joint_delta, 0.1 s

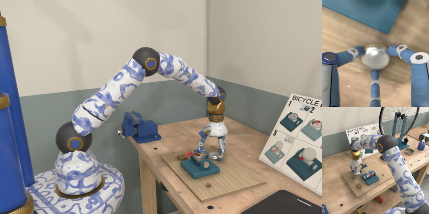R joints 25 42 5 82 -4 56 -79, 562 -202 29, 0 1 -100, 51 86 1, 53, tips 0 -33 147, 30 17 146, -30 17 146. Torso joints 529. Base. Camera -309 -766 527, 68 68 -27, 70 -71 -4

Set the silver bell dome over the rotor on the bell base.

R500497500499500504500485t500507498i491495497m509495497
